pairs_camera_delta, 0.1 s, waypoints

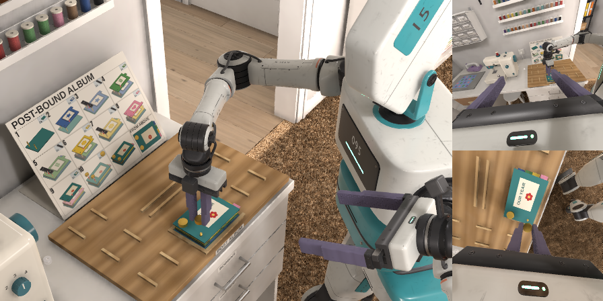R -65 163 1559, 1 75 67, 88 31 -36, 24. L 169 117 1068, -78 -5 62, 56 -51 65, 128. Base. Camera 1279, -1 -75 -66

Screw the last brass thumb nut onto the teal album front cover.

R: position x=+0 y=+3 z=+3 rotation rx=+0.0 ry=+0.1 rz=+0.1 grip=-11 | base forward=+0 left=+0 turn_left=+0.0
